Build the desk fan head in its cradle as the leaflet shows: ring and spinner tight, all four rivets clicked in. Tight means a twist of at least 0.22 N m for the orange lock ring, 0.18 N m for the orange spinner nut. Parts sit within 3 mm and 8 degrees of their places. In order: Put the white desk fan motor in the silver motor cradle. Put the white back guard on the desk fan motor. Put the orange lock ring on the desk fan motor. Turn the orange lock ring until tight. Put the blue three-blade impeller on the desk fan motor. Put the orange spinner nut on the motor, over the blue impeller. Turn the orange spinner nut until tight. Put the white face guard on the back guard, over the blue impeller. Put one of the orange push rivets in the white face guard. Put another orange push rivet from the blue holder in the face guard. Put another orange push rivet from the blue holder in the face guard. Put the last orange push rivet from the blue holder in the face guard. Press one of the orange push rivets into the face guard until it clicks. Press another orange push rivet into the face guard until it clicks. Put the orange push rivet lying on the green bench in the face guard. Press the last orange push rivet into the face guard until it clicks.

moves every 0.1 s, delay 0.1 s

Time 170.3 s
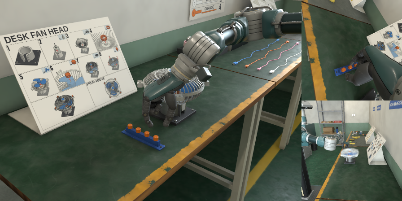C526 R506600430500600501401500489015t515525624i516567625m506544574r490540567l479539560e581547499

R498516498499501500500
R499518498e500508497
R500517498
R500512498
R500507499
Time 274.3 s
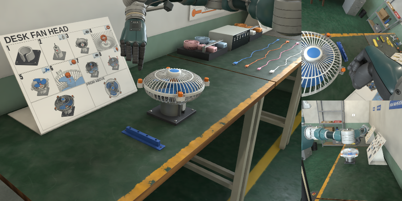C526 R492576475500600500500500400000t521544580i517547624m506543574r490540566l478538560e560528536

R501509500
R501507499500500501500
R501504499
hold
hold
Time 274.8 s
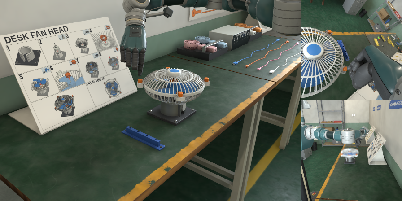C526 R492580475500600500500500400000t521544580i517546624m506543574r490540566l478538560e560527536

hold
R501500499
R502502499
R503504498
R503504499
R501503499
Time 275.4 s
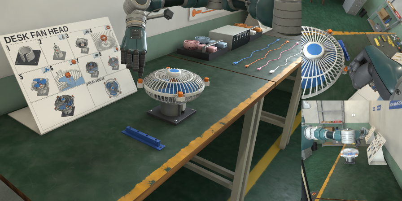C526 R492582474500600500500500400000t521544580i517546624m506543574r490540566l478538560e561527536

R499503499
R498504499
R498504499
R498504499
R498505500i500502501
